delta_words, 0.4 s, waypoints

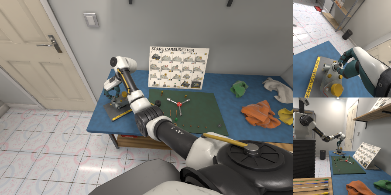R -198 558 483, -6 100 -1, -96 -6 -27, 15, tips 15 30 124, 24 61 126, 6 59 125, -10 41 59, -21 41 54. Base. Head -26 49. Camera 694, 0 76 65, 100 0 0

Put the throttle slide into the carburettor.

R down 3 away 1 tipnear 1 close 14t501507498i499495499m500500500r499500500l500500500 B500500500 E501500
